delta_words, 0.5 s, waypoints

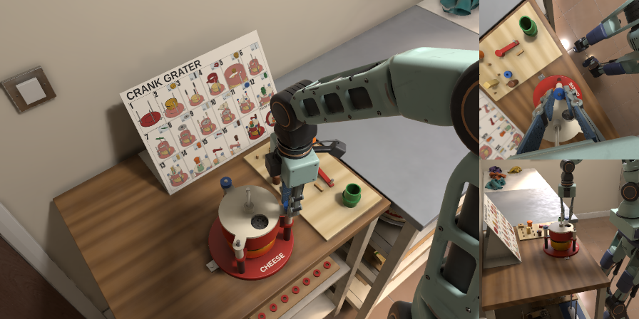R 73 723 476, 1 100 -1, 30 -1 -95, 25. Base. Camera 889, -4 77 64, 100 5 0

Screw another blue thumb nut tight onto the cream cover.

R left 2 down 1 away 1 cw 45 close 6 B500500500
